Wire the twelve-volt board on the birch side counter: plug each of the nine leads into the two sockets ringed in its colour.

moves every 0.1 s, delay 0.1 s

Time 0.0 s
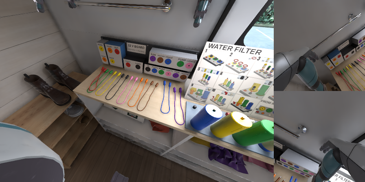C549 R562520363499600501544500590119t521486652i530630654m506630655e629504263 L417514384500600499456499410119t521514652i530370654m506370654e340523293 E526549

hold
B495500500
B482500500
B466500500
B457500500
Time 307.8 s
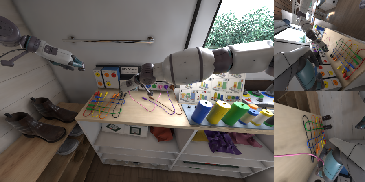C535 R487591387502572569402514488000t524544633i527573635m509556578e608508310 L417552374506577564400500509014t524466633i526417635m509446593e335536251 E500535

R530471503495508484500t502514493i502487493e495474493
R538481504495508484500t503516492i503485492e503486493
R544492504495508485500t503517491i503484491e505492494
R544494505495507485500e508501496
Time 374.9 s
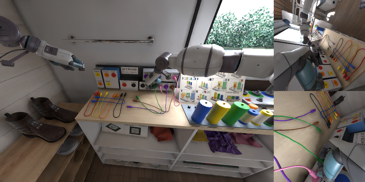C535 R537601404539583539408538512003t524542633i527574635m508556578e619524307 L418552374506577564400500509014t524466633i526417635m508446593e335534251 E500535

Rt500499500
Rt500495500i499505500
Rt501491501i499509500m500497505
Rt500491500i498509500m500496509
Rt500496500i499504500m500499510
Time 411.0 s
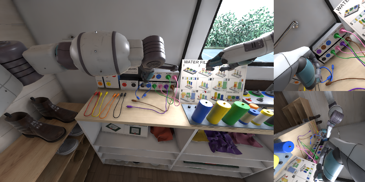C535 R595542353506576564400501509013t524535633i526582635m508554593e672532227 L511575365480598509491507401000t524450633i528434634m509444578e404527320 E500535

L494534466494499501500e493515499
L494536470e493517499
L495537472t501494497i501504498e494518499
L495539472t500496498i500502499
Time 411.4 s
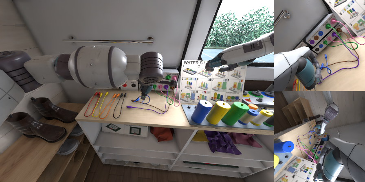C535 R595543354506576564400501509013t524535633i526582635m508554593e672532228 L509590352480598503491501400000t524450633i528434634m509444578e401534320 E500535

L496537473
L496535475499500500500
L496531479e497518499
L497527482e499512500
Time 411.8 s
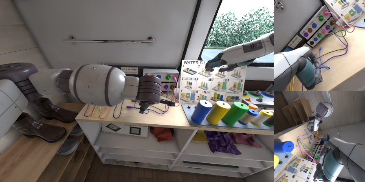C535 R595543354506576564400501509013t524535633i526582635m508554593e672532228 L507605341480598502491500400000t524450633i528433634m509444578e400543319 E500535

L498524485
L498518489
L499512493
L499506496
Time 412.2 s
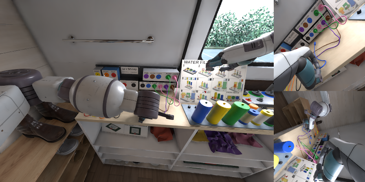C535 R595542353506576564400501509013t524535633i526582635m508554593e671532228 L506612335480598502491500400000t524450633i528433634m509444578e400546319 E500535

hold
hold
hold
L500497501t500498498i500501499m500500501
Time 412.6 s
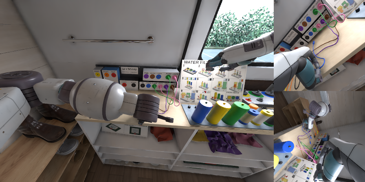C535 R595542353506576564400501509013t524535633i526582635m508554593e672532228 L506614334480598502491500400000t524450633i528433634m509444578e400547319 E500535

L500494500t500505499i499495500m500501506
L500494500t500513500i498487501m500502510
Lt500515500i498486501m500500508
Lt500512501i498489501m500499508
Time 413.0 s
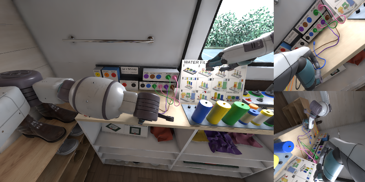C535 R595542353506576564400501509013t524535633i526582635m508554593e672532228 L506612334480598502491500400002t524458633i527425635m509446586e400546319 E500535

L500499500t500505500i499496500m500500506
L500494500i500499500
L500487500
L500481500e499487500
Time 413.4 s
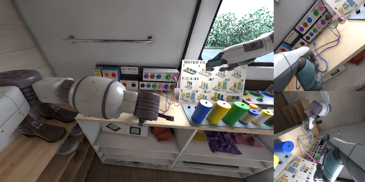C535 R595542353506576564400501509013t524535633i526582635m508554593e672532228 L506610334480598502491500400013t524466633i526418635m509446593e400545319 E500535

L500479500e500485500
L500482500
L500488500
hold
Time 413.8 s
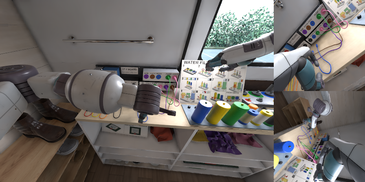C535 R595543354506576564400501509013t524535633i526582635m508554593e672532228 L506604335480598502491500400013t524466633i526418635m509446593e400542319 E500535

hold
L500500500
hold
hold
R493506504 L493496503500504501500
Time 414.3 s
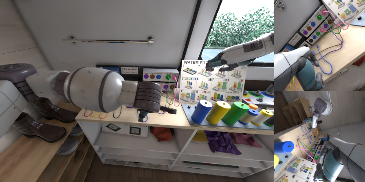C535 R595543353506576564400501509013t524535633i526582635m508554593e672532228 L506602335480598502491500400013t524466633i526418635m509446593e400541319 E500535

R485512508499501500500 L485491507501508503500
R476518512498502500500 L477487510501511504500
R471521514498503500500 L473486511501514504500e466484481
R466527517498504501500 L469482513501516504500e458483475
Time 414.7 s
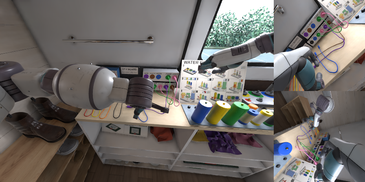C535 R587549358508578562401501512013t524535633i526582635m508554593e670530234 L498598338475597506477500403013t524466633i526418635m509446593e389536314 E500535

R462531519498504501500 L465480514501518505500e456484470
R460531520497504500500 L463478515502519505500e455487466
R460532520497504500500 L462479515503519505500e455488463
R460532520498504500500 L462480515503519505500
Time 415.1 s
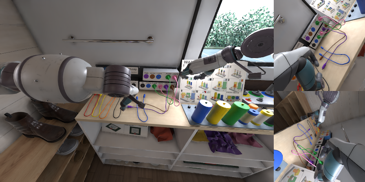C535 R574560365511580559401501517013t524535633i526582635m508554593e667528245 L485590344471595514455500411013t524466633i526418635m509446593e376531304 E500535

R460532520498504501500 L463479515503519505500
R460532520498504501500 L463480515503519505500
R461532521498504501500 L462479515504519504500
R460532520498504501500 L461479515504519504500e466497457
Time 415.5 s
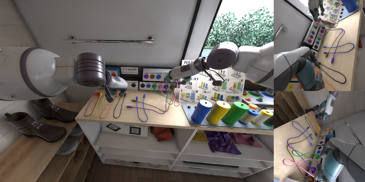C535 R558573373513582555403500523013t524535633i526582635m508554593e660527262 L470582351470592527433500426013t524466633i526418635m509446593e359529289 E500535

R460532520498504500500 L461479515505519504500e471497458
R460532520498504500500 L462479515505518503500e473499459
R460532521498505501500 L462479515505518503500
R461532521498505501500 L461480515505519503500
